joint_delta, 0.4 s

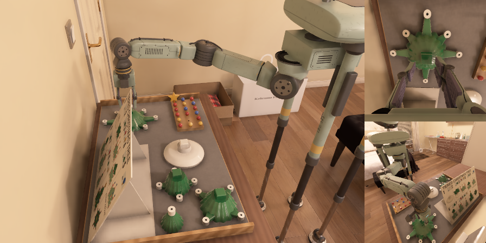R joints 41 98 -82 58 93 -101 -73, 866 -133 117, 0 0 -100, -100 -1 0, 46. Torso joints 598. Base. Camera 798 901 756, -13 -80 -59, -99 16 0

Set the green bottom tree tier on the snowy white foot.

R504490507502491499506500 T502 B500500500
